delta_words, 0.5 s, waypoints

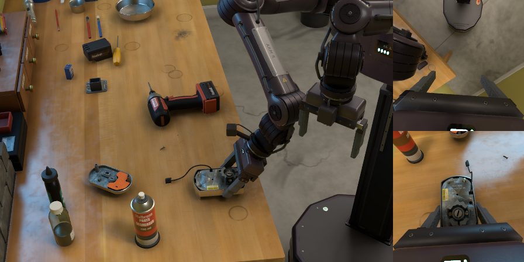R 47 1040 983, -57 82 -4, -7 0 100, 79. L 259 804 873, 0 100 0, 81 0 -59, 110. Camera 1070, -2 66 75, 100 3 0

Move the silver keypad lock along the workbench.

R left 1 tipaway 0 open 19 L right 0 tipaway 0
